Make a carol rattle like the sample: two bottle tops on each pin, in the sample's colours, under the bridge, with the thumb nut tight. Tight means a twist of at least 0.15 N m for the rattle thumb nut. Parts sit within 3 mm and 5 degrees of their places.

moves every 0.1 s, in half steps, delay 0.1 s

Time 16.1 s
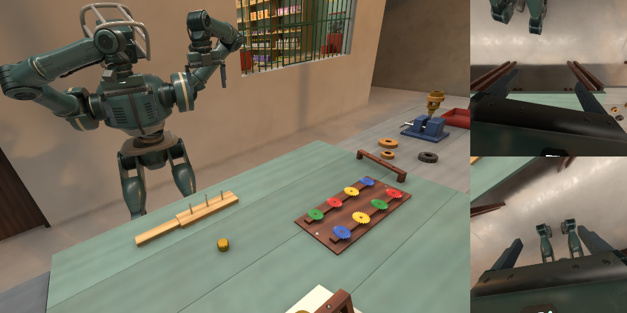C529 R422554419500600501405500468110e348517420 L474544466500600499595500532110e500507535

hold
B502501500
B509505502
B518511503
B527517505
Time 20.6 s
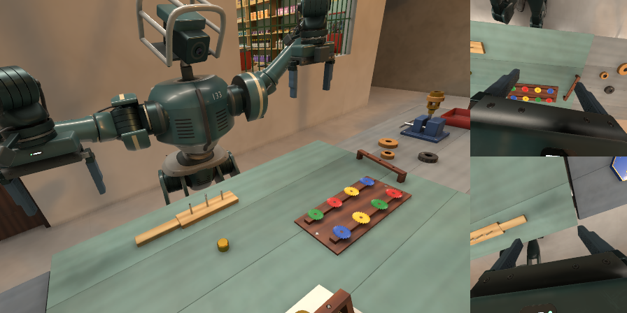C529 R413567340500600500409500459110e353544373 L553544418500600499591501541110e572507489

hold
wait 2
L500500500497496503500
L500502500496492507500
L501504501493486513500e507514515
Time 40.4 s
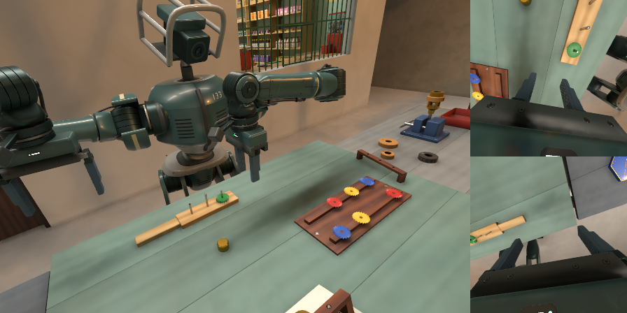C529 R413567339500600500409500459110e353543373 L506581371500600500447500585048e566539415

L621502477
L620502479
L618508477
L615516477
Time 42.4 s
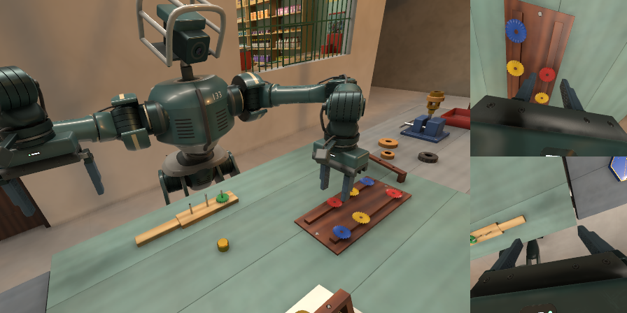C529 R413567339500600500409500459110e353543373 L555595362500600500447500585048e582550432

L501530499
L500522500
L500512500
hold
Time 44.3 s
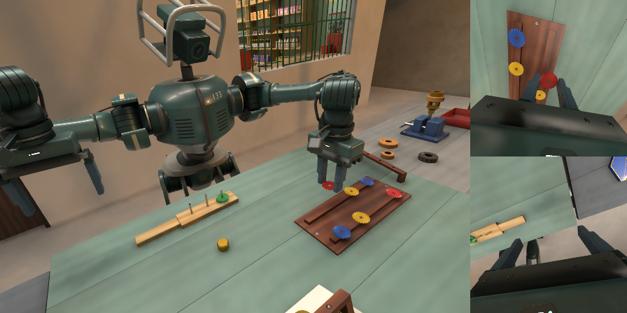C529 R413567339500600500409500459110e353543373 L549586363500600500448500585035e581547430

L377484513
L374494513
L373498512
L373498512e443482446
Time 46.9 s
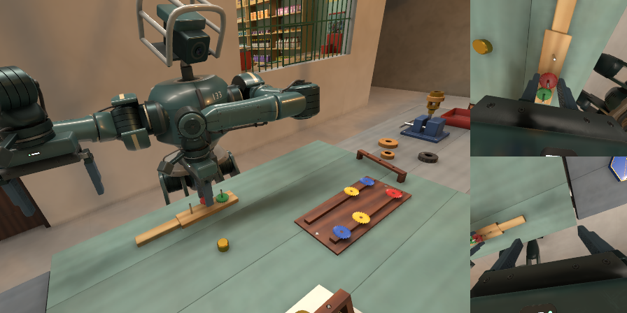C529 R413567339500600500409500459110e353543373 L473597370500600500446500584035e542544399

L500522500
hold
L500504500
hold
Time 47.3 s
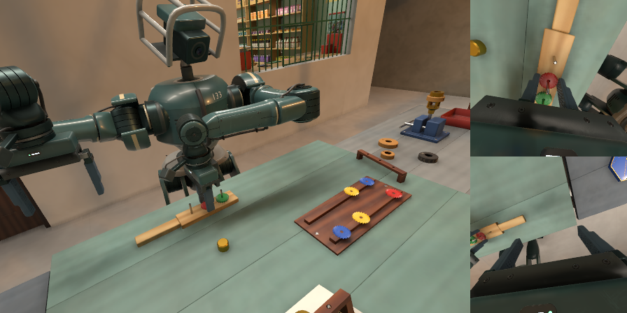C529 R413567339500600500409500459110e353543373 L473601370500600500446500584035e543546399

hold
L500500500500500500513
hold
hold
hold
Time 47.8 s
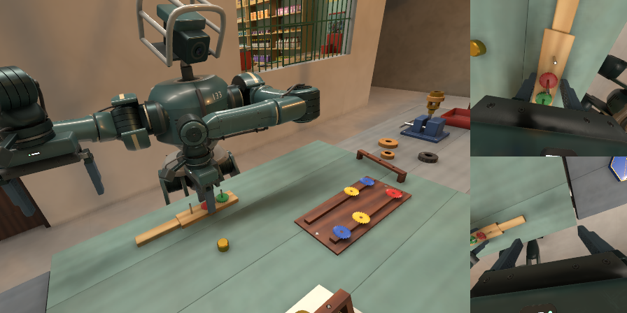C529 R413567339500600500409500459110e353543373 L473601370500600500446500584048e543547399

L500496500
L500484500
L501468499
L506440500
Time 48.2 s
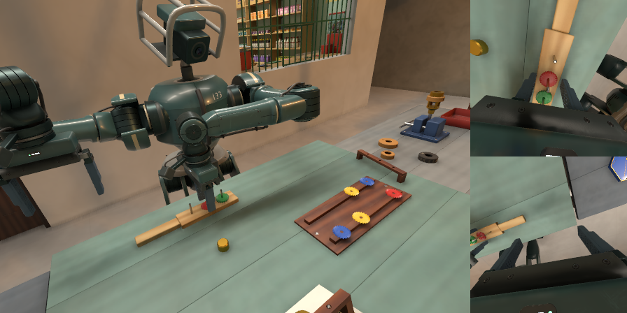C529 R413567339500600500409500459110e353543373 L473598370500600500446500584048e543546399

L517418500
L557424499
L598448496
L623472495
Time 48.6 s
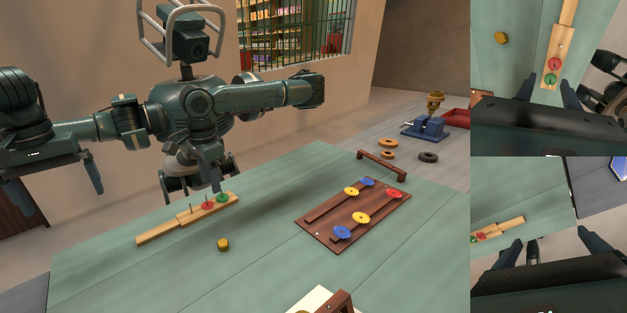C529 R412567339500600500409500459110e353543373 L481584369500600500447500584048e546539401

L629488495
L629498495
L630500494
L631500495501502499500
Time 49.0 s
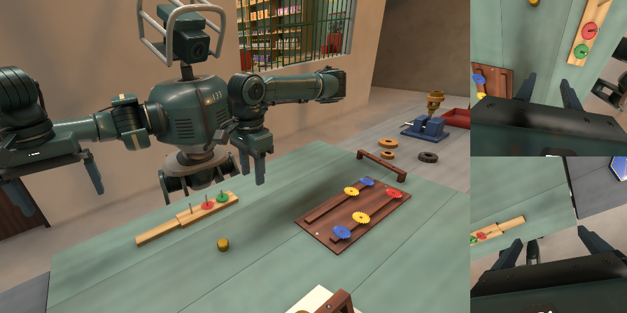C529 R413567339500600500409500459110e353543373 L509581369499600500447500585048e565540413

L630500497
L629500495
L630500494
L630500494
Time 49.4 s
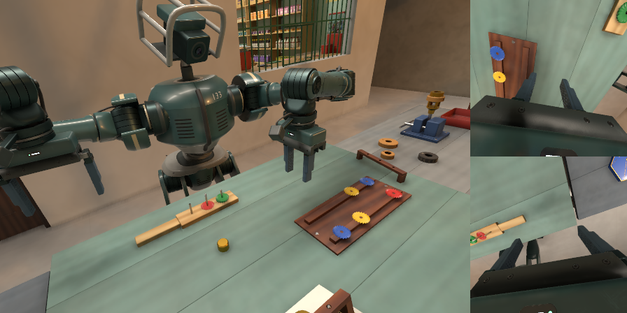C529 R413567339500600500409500459110e353543373 L537581368500600500447500585048e577543426

L630500494
L630500494
L631500495e516498532
L631504495
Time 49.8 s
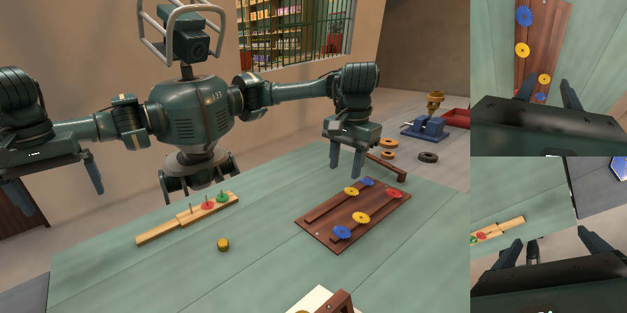C529 R413567339500600500409500459110e353543373 L565581367500600500447500585048e584546436

L626510495
L610528494
L588544495
L554546496
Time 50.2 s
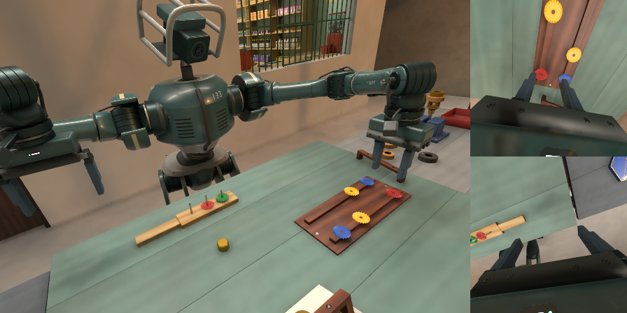C529 R413567339500600500409500459110e353543373 L590585366499600500447499585048e585546439

L523536497499502499500
L504520498
hold
hold
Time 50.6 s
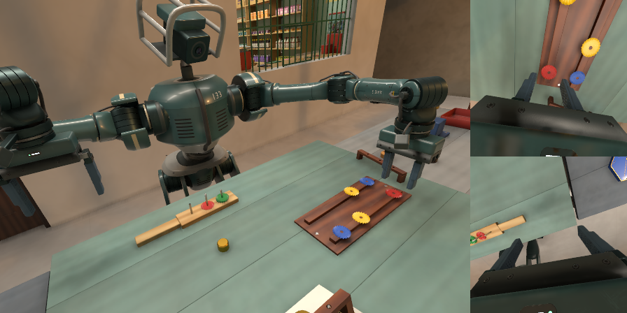C529 R413567339500600500409500459110e352543373 L595592366500600500448500585048e586549440

hold
L499510499
L499520499
L499532501
L499538501
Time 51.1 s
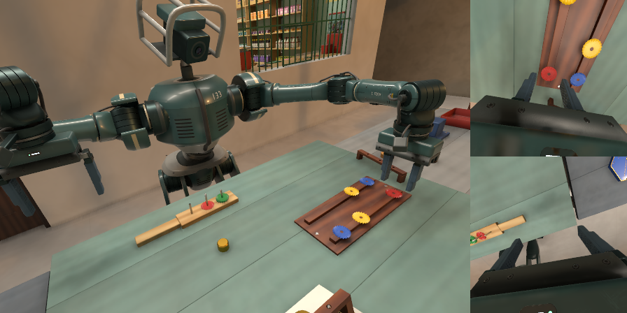C529 R413567339500600500409500459110e353543373 L594594366500600500448500585048e586550440

L499534499
L499524499
hold
hold
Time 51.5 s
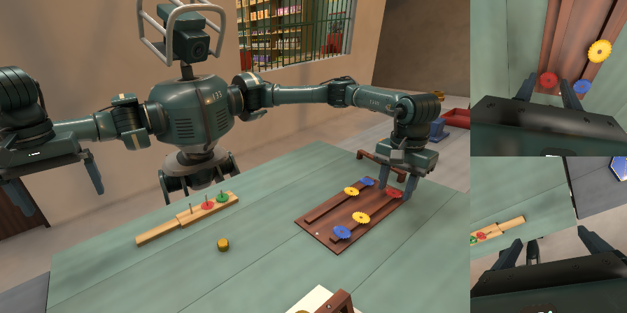C529 R413567339500600500409500459110e353543373 L594600366500600500448500585048e586553440

L500500500
hold
L500500500500500500482
hold
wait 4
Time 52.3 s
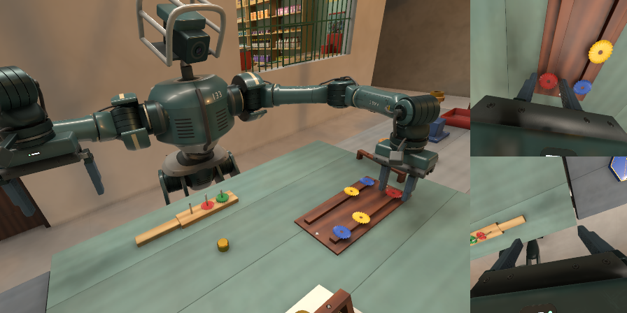C529 R413567339500600500409500459110e353543373 L594601366500600500448500585041e586553440

hold
hold
L500498500500500500494
L500488500
L497470500
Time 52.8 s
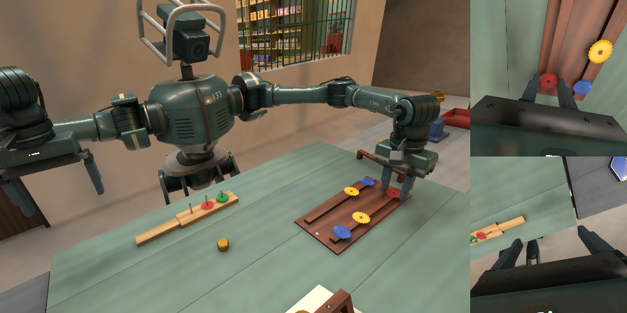C529 R413567339500600500409500459110e353543373 L594600366500600500448500585035e586553440

L492444500
L477426501
L438434502
L401454503
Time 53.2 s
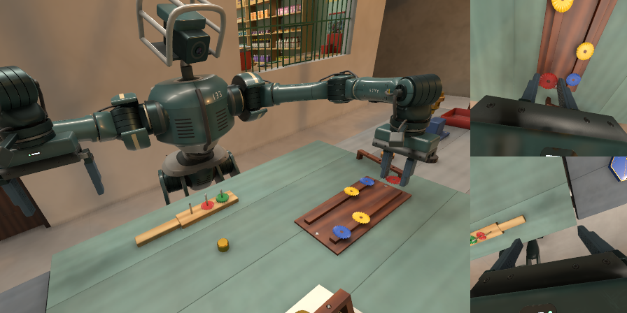C529 R413567339500600500409500459110e353543373 L590588366500600499448501585035e586549440

L380476504
L374490505501498501500e491488486
L374498505
L374500505
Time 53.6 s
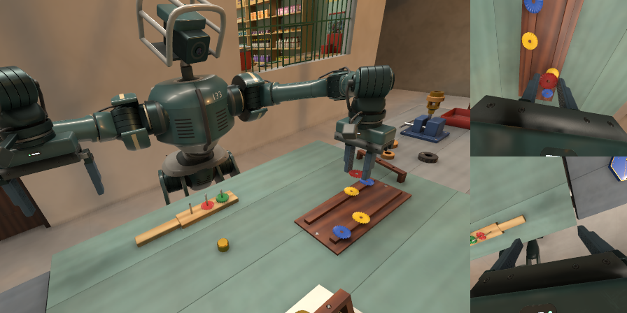C529 R413567339500600500409500459110e353543373 L565583367501600500447501585035e585546438

L373500506
L373500506
L374500505
L374500505
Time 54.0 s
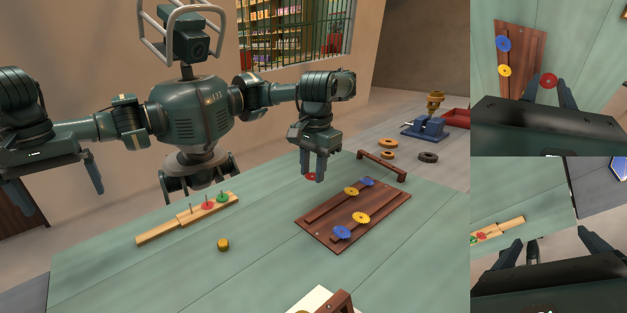C529 R413567339500600500409500459110e353543373 L538583368500600500447500585035e580545430

L376500506
L377500505e445482442
L376498503
L374498505
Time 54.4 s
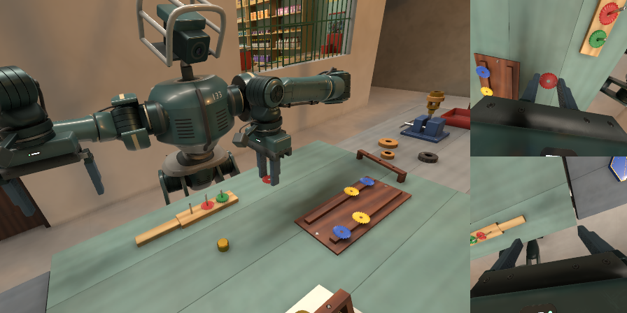C529 R413567339500600500409500459110e353543373 L512583368500600500447500585035e570542417

L376500503
L378504503
L388508504499498501500
L405514504
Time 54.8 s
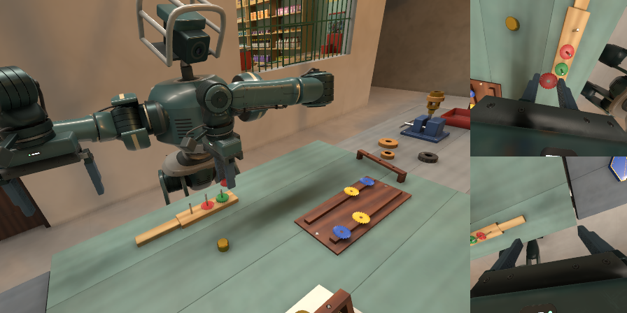C529 R413567339500600500409500459110e353543373 L485583369500600501447500585035e553539405

L438518502
L466520501
L486512500
hold
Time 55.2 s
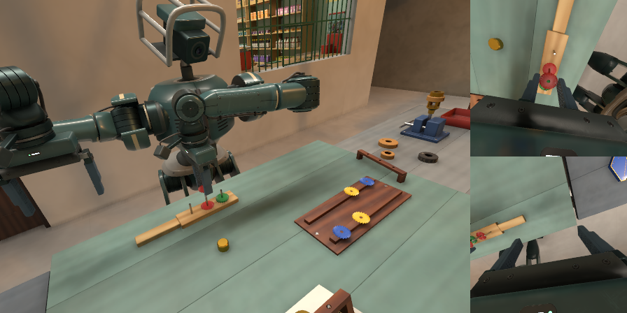C529 R413567339500600500409500459110e353543373 L474587370500600500446500584035e542540400

hold
hold
L500512500
L499524501
L499530501
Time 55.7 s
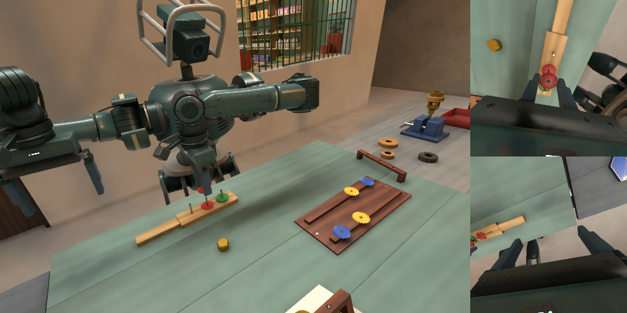C529 R413567339500600500409500459110e353543373 L473588370500600500446500584035e542541399

L500530500
L501532499
L500532500
L500530500
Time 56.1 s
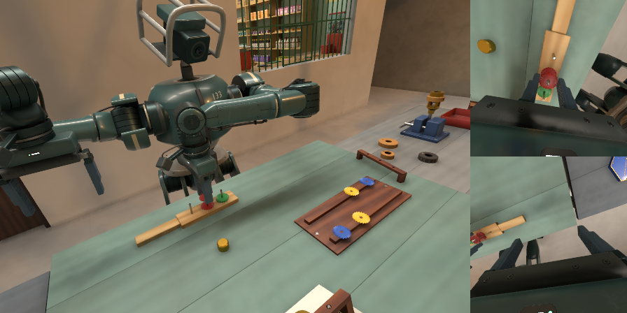C529 R413567339500600500409500459110e353543373 L473595370500600500446500584035e542544399

L500524500
L500514500
hold
L500500500
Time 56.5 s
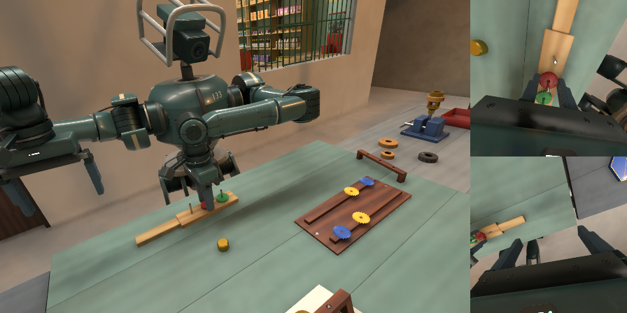C529 R413567339500600500409500459110e353543373 L473600370500600500446500584035e543547399

hold
L500500500500500500513
hold
hold
hold
